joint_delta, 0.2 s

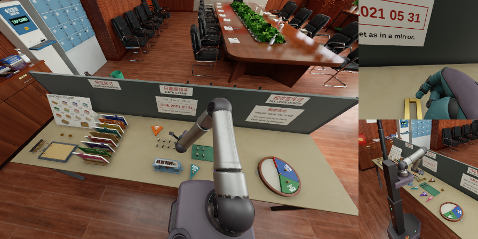R joints -7 75 29 108 35 -65 6, 524 216 911, 34 32 -88, 84 -53 13, 25, tips 15 19 125, 15 74 125, 6 44 74, -10 40 66, -21 39 60. Torso joints 876. Base. Head 8 51. Camera 18 165 1756, 62 9 -78, 14 -99 0

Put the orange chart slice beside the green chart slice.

R486507481418362652437501t500499500i501500500m499500500r500500500l500500500 E500500
